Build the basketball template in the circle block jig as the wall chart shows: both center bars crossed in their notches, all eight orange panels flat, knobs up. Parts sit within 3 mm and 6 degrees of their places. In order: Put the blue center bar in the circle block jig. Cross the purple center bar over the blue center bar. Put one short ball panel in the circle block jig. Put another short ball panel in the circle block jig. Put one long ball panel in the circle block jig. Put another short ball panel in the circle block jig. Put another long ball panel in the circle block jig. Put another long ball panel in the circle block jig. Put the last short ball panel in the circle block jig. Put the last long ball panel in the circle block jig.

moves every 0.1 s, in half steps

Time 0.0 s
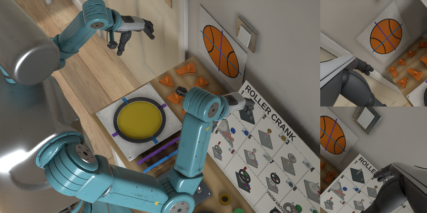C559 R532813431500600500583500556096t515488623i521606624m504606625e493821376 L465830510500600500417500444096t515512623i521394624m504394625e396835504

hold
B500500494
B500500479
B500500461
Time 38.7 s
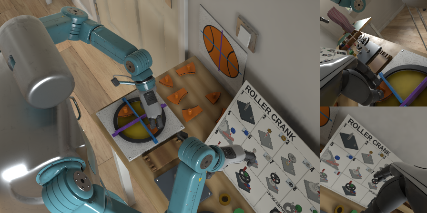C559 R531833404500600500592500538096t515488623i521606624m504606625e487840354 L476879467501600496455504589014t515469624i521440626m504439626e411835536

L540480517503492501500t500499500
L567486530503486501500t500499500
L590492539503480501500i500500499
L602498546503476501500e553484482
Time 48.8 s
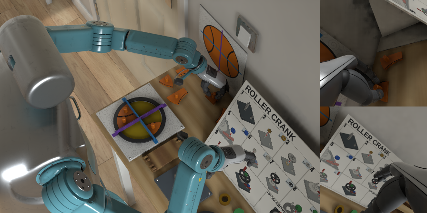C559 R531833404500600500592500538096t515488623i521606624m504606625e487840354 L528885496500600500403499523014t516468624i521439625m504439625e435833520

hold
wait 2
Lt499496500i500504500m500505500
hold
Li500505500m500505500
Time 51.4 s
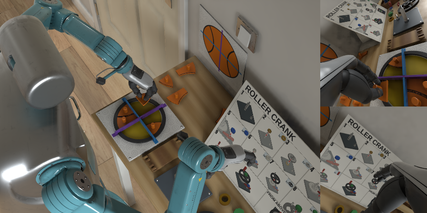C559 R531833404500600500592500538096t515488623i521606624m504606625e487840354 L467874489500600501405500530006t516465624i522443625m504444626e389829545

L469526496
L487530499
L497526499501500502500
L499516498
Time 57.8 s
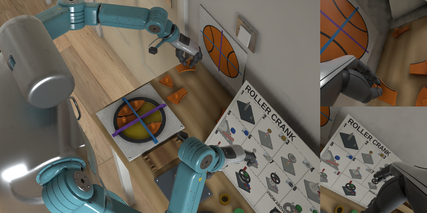C559 R531833404500600500592500538096t515488623i521606624m504606625e487840354 L506878525500600500401500516006t515463624i521443626m504441625e412827541

L476466456500498500500
L463482429
L450494409500498500500
L443498394498496501500
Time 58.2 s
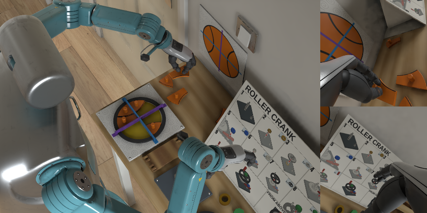C559 R531833404500600500592500538096t515488623i521606624m504606625e487840354 L499874512500600501401500514006t515463624i521444626m504441625e407828542

L437500386498496501500
L438500383
L440500386500498500500t501498500m500502500
L446502399501496502500
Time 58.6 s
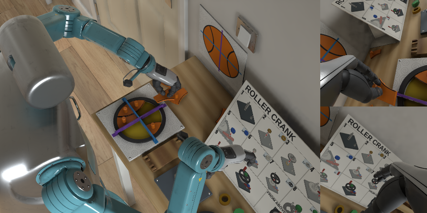C559 R531833404500600500592500538096t515488623i521606624m504606625e487840354 L486873488500600500401500512006t516463624i521444626m504441625e406836537

L455508417
L469516441
L484526468498500501500
L492528488
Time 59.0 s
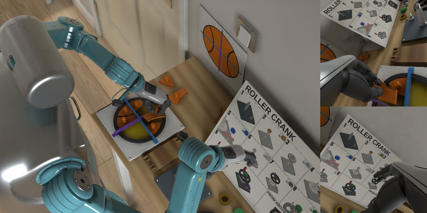C559 R531833404500600500592500538096t515488623i521606624m504606625e487840354 L479876475500600500401500510006t516463625i521444626m504442625e406842531

L498526497
L500518500e497500502
hold
hold
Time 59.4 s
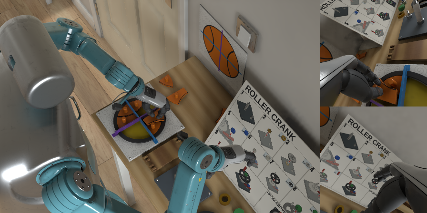C559 R531833404500600500592500538096t515488623i521606624m504606625e487840354 L479880475500600500401500510006t516463625i521444626m504442625e405843531

hold
L500500500502510496500
L498500501503518493500
L492502503501514494500
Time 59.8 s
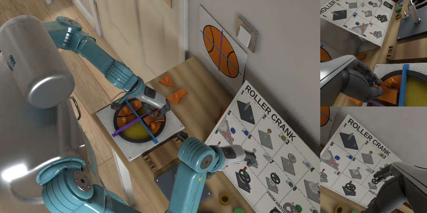C559 R531833404500600500592500538096t515488623i521606624m504606625e487840354 L479880475502600501401502517006t516463625i521444626m504442625e404842532

L488504503501506497500
L488504503
L492504503
L497508502
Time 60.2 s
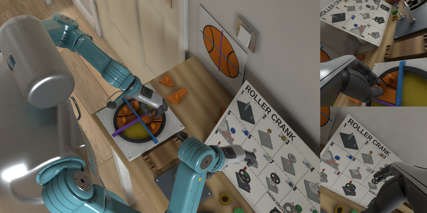C559 R531833404500600500592500538096t515488623i521606624m504606625e487840354 L477881475503600501402503519006t516463625i521444626m504442625e402841534

L498510501t499497499
L500510500
L502508499
hold
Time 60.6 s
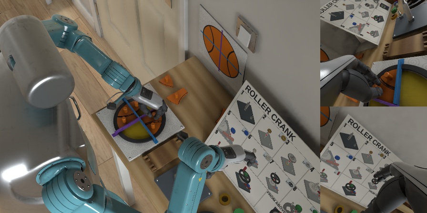C559 R531833404500600500592500538096t515488623i521606624m504606625e487840354 L477883475503600501402503519006t516463624i521444626m504441625e401842533

L500502500
hold
hold
L500500500t500499500
L500498500t500501500i500501500m500501500
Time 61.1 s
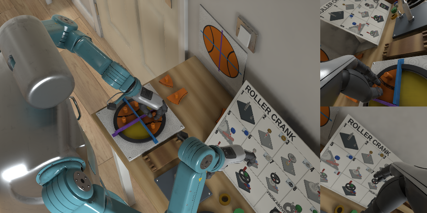C559 R531833404500600500592500538096t515488623i521606624m504606625e487840354 L477883475503600501402503519006t516463625i521444626m504441625e401842533

Li500499500m500499500
L500498500t500502500i500498500m500498500
L500492500t500502500i500497500m500497500
L501484502t500503500i500496500m500496500
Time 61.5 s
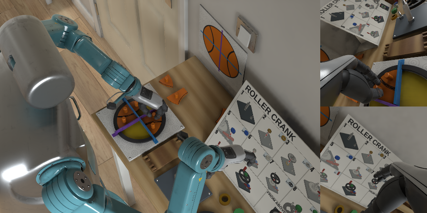C559 R531833404500600500592500538096t515488623i521606624m504606625e487840354 L476882475503600501402503519011t516466625i521442626m504439625e401842533

L506478501i500496500m500498500
L514474500500498500500
L538478499498494501500m500501500
L568486501499488503500
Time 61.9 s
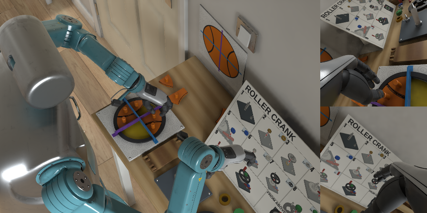C559 R531833404500600500592500538096t515488623i521606624m504606625e487840354 L482877476503600501401502516015t516467625i521438626m504438625e405841533

L598494503499484503500
L620498505500480500500e588496455
L632500505500478500500
L639498505500476500500
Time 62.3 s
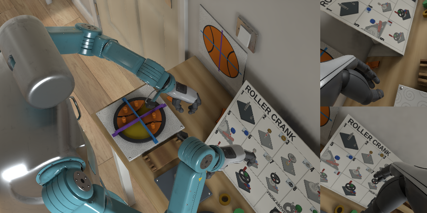C559 R531833404500600500592500538096t515488623i521606624m504606625e487840354 L507877476501600501400501502014t516467624i521438626m504438625e423840523

L636498504500476500500
L629500504500478500500
L610502504500482500500
L586504504499486498500
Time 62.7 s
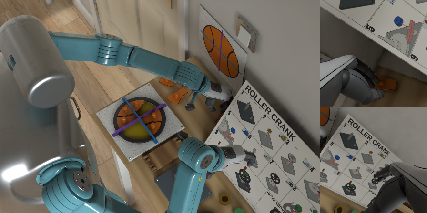C559 R531833404500600500592500538096t515488623i521606624m504606625e487840354 L532877477499600500401499487014t516467624i521438626m504438625e441834508

L553510504
L525514502501496497500
L508514502
L503510501
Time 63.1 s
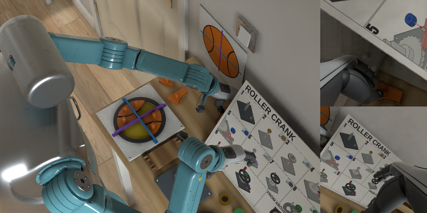C559 R531833404500600500592500538096t515488623i521606624m504606625e487840354 L537880477499600500401499484014t516467624i521438626m504438625e446831502

hold
L500502500
L500502500
hold
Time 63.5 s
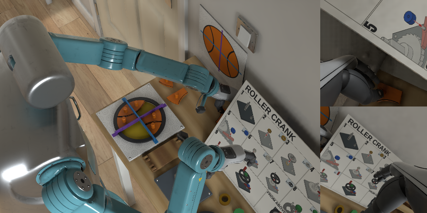C559 R531833404500600500592500538096t515488623i521606624m504606625e487840354 L538880477500600500401500484014t516467624i521438626m504438625e446832502

hold
L498510501
L498518501
L498524501
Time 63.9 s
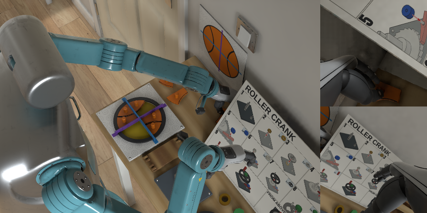C559 R531833404500600500592500538096t515488623i521606624m504606625e487840354 L537883477500600500401500484014t516467624i521438626m504438625e446832502

L500522500
L500514500
L500506500
hold
hold
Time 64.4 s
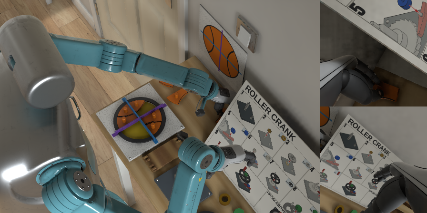C559 R531833404500600500592500538096t515488623i521606624m504606625e487840354 L537885477500600500401500484014t516467624i521438626m504438625e445833501

hold
Lt500495500i500506500m500505500
hold
Lt500495500i500506500m500506500
Lt500499500m500506500
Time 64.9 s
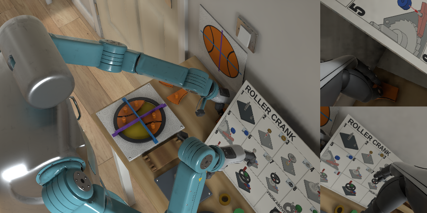C559 R531833404500600500592500538096t515488623i521606624m504606625e487840354 L537885477500600500401500484007t516464625i522443626m504443626e445833501

Lt500497499i499503499m501501499
Lt500495498i499503498
L500494500
L500480500i500503499
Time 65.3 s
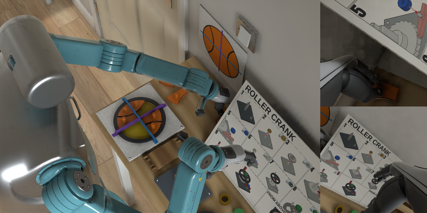C559 R531833404500600500592500538096t515488623i521606624m504606625e487840354 L537884477500600500401500484006t515464624i521443625m504443625e445833501

L498464501t500496499m500502499e504486517
L494452502
L481452503
L457464504500502500500
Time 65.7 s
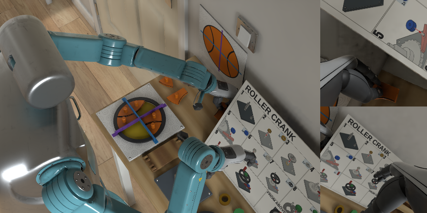C559 R531833404500600500592500538096t515488623i521606624m504606625e487840354 L535875478500600500401500484006t515464624i521443626m504443625e445831505

L430482510500504500500
L407494515500506500500
L389500517499508503500
L375500517499510503500
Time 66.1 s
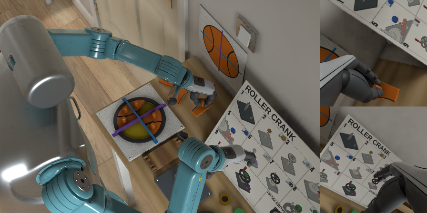C559 R531833404500600500592500538096t515488623i521606624m504606625e487840354 L514873481501600500401501489006t515464624i521444626m504443625e432837517

L369502519499508503500e406516571
L366502518499508503500
L371502518499508503500
L379502517499508503500
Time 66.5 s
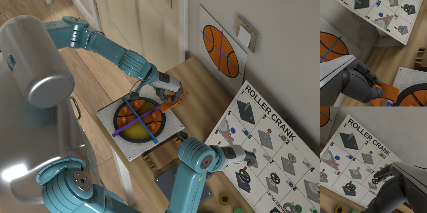C559 R531833404500600500592500538096t515488623i521606624m504606625e487840354 L487873485501600500400501495006t515464624i521444626m504443625e412840531

L396504516499508503500
L417508511501506502500
L443516508501504502500
L469526504
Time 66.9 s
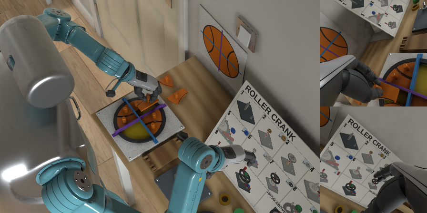C559 R531833404500600500592500538096t515488623i521606624m504606625e487840354 L472876487500600501400500499006t515464624i521444626m504443625e396838538

L487530502
L497526502
L498518501
hold
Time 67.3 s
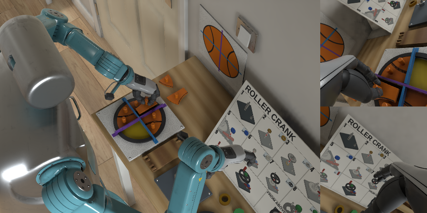C559 R531833404500600500592500538096t515488623i521606624m504606625e487840354 L471880487500600501400500499006t515464624i521444626m504443625e393839538

hold
hold
L500502493496500501500
L500504486493498500500
L501504487
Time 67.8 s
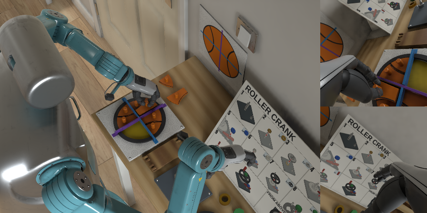C559 R531833404500600500592500538096t515488623i521606624m504606625e487840354 L471881486500600498400500498006t515464624i521444626m504443625e393839537

L500504493
L499506496
L499510498
L500510500
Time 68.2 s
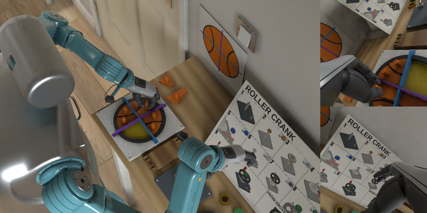C559 R531833404500600500592500538096t515488623i521606624m504606625e487840354 L471882485500600497400500498006t515464624i521444626m504443625e393840536

L501508502
L501506502
L500502500
hold
hold
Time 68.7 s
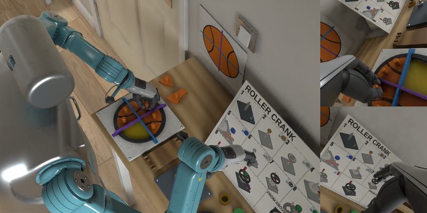C559 R531833404500600500592500538096t515488623i521606624m504606625e487840354 L471883485500600497400500498006t515464624i521444626m504443625e393840536

Lt501497499i500502499m500501500
L500498500t500499500i500501500
Lt500501500i500499500m500499500
L500496500t500501500i500499500
L500492500t500502500i500498500m500498500
L501486502t500503500i500497500m500497500
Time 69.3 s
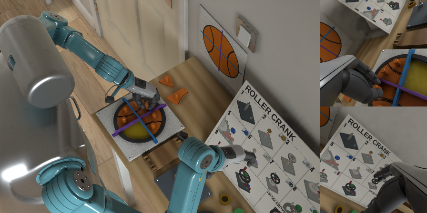C559 R531833404500600500592500538096t515488623i521606624m504606625e487840354 L471882485500600497400500498009t515466625i522442626m504442625e393840536

L503478505500498500500t500503500i500497500m500496500
L507474514500494500500i500497500m500498500e509488511
L521478536502482499500m500499500e512486511
L536486562502470499500
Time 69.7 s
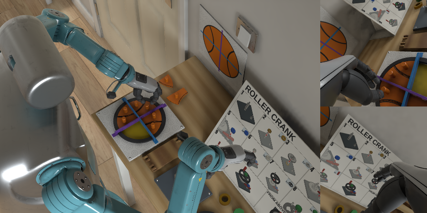C559 R531833404500600500592500538096t515488623i521606624m504606625e487840354 L473878488500600498400500492015t515469625i522439626m504439625e395838538

L549494583503460501500t500499500
L554498594503456501500
L551502589503456501500
L545506576503462501500
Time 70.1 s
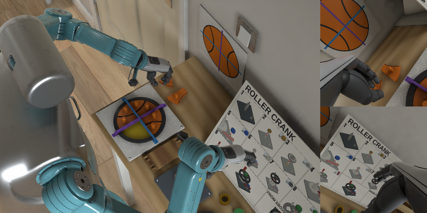C559 R531833404500600500592500538096t515488623i521606624m504606625e487840354 L483877507500600499407500463015t515468625i522438626m504439625e399837538

L530510550503476501500
L514514525500488500500
L504512509
L501510502
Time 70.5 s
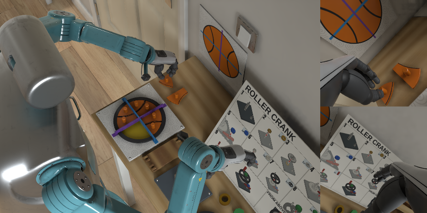C559 R531833404500600500592500538096t515488623i521606624m504606625e487840354 L488879514500600499412499452015t515468625i522438626m504439625e401838536

hold
hold
hold
L499510498
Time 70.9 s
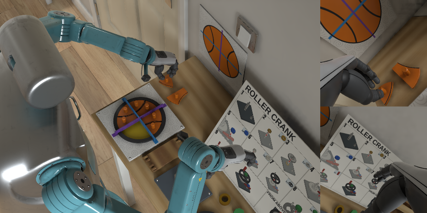C559 R531833404500600500592500538096t515488623i521606624m504606625e487840354 L488880514500600499412500452015t515468625i522438626m504439625e401838536

L499520498
L500524500
L500522500
L500514500
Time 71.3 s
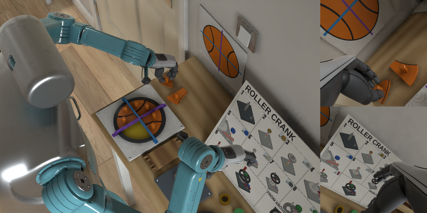C559 R531833404500600500592500538096t515488623i521606624m504606625e487840354 L488884513500600499412500452015t515468625i522438626m504439625e400840535

hold
hold
hold
Lt500494500i500506500m500505500
hold
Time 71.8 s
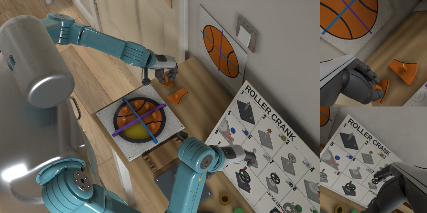C559 R531833404500600500592500538096t515488623i521606624m504606625e487840354 L488885513500600499412500452010t515465625i522441626m504441625e400840535

Lt500494500i499507500m500505500
Lt500499500i499506500m500501500
Lt500495498i499504498m500501499
Li500503498
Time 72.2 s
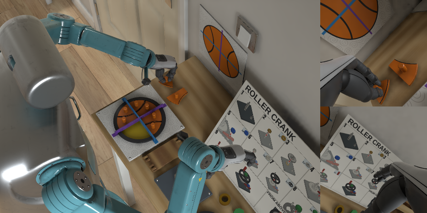C559 R531833404500600500592500538096t515488623i521606624m504606625e487840354 L488885513500600499412500452006t515464625i521445626m504442625e400840535

L500494500
L500480500i500502499
L501464497
L499450496502504499500
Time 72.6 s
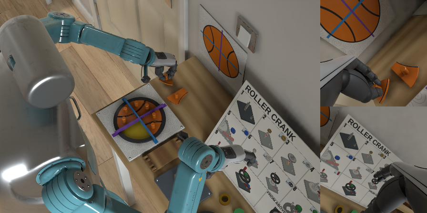C559 R531833404500600500592500538096t515488623i521606624m504606625e487840354 L487880513500600500412500452006t515463624i521443626m504442625e400839536

L495452489502512499500e506478517
L488464474501524502500
L482480457499540503500
L475492440498556501500
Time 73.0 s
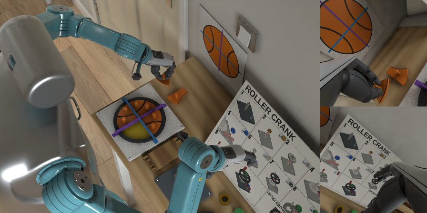C559 R531833404500600500592500538096t515488623i521606624m504606625e487840354 L485873506500600500404500473006t515463624i521443626m504442625e400835539

L470500429498566501500
L466502419500574500500
L465500410498582501500
L463498407498586501500
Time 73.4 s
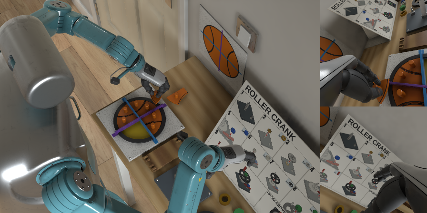C559 R531833404500600500592500538096t515488623i521606624m504606625e487840354 L477873489499600501404499528006t515463624i521443626m504442625e398832542

L462498408498586501500
L463500410497584499500
L466500415498580501500
L470500421498572501500
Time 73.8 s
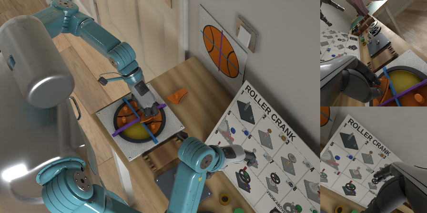C559 R531833404500600500592500538096t515488623i521606624m504606625e487840354 L470873471500600501436499577006t515463624i521443626m504442625e404831541

L473504434498562501500
L478508448498550501500
L486514464498534501500
L492524481500518500500
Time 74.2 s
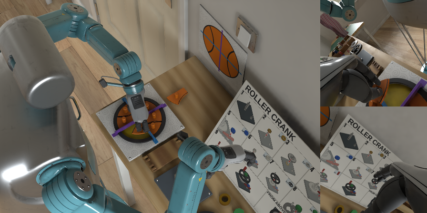C559 R531833404500600500592500538096t515488623i521606624m504606625e487840354 L466876461500600500463500593006t515463624i521443626m504442625e412833537

L497528492
L498524497500502500500
L500518500
hold
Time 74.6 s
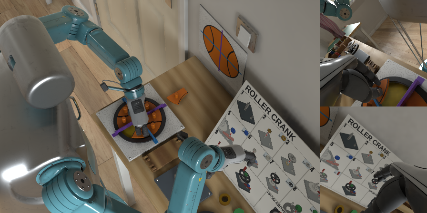C559 R531833404500600500592500538096t515488623i521606624m504606625e487840354 L465880460500600500465499594006t515463624i521443626m504442625e411834536

L500502500
hold
hold
L501502504497500495500
L500506507495500492500
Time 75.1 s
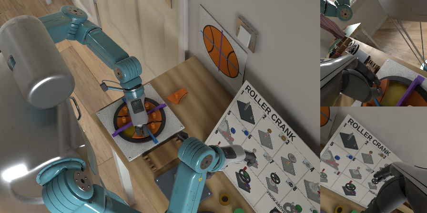C559 R531833404500600500592500538096t515488623i521606624m504606625e487840354 L466881461502600499465502594006t515463624i521443626m504442625e410834536

L499510506496500493500
L501512502
L503510498
L504508495
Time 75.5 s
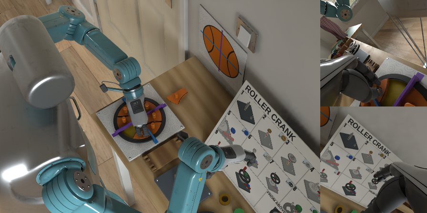C559 R531833404500600500592500538096t515488623i521606624m504606625e487840354 L466883461504600498465504594006t515463624i521443626m504442625e408835537

hold
hold
hold
Lt500498500i500502500
Lt499500500i500501500m500501500
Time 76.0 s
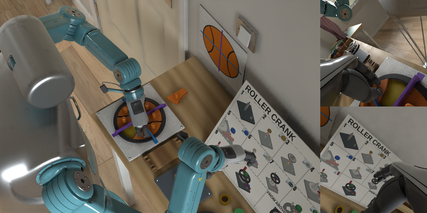C559 R531833404500600500592500538096t515488623i521606624m504606625e487840354 L466883461504600498465503594006t515464625i521443626m504442625e409835536

L500498500t500501500i500499500m500499500
Lt500501500i500498500m500498500
L501492502t500502500i500497500m500497500
L501484502t500503500i500497500m500497500
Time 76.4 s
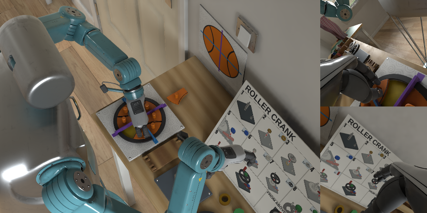C559 R531833404500600500592500538096t515488623i521606624m504606625e487840354 L466882461504600498465503594010t515465625i521441626m504440626e409835537

L505478504500498500500i500496500m500497500
L509474511500494500500m500499500
L525478531500482500500
L543486555501470502500i500500499e495478518
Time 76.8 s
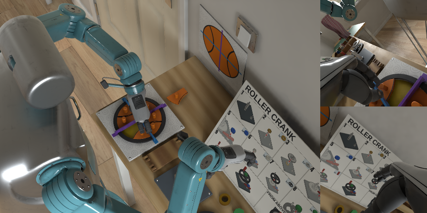C559 R531833404500600500592500538096t515488623i521606624m504606625e487840354 L469878464504600498460503591015t515468625i521438626m504438626e409833538

L562494577502460503500
L575498589502452503500
L579500596499448503500
L578500597499450503500
